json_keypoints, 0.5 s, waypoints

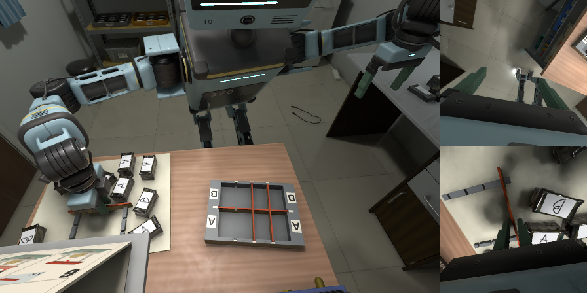R 461 -495 38, 0 0 -100, -99 14 0, 17. L 449 293 248, 0 0 -100, 0 -100 0, 110. Base. Camera 810 -266 595, -63 19 -76, 29 96 0
{"right": {"points": [460.6, -495.2, 157.8, 479.2, -497.7, 37.8, 442.4, -492.3, 37.7]}, "left": {"points": [448.9, 293.5, 368.4, 448.9, 228.5, 248.4, 448.9, 358.5, 248.4]}, "base": [0.0, 0.0, 0.000]}

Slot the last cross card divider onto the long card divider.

{"right": {"points": [460.5, -495.2, 150.3, 479.3, -497.7, 30.3, 442.5, -492.3, 30.3]}, "left": {"points": [448.8, 293.6, 368.4, 448.8, 228.5, 248.4, 448.8, 358.5, 248.4]}, "base": [-0.8, -0.3, 0.000]}
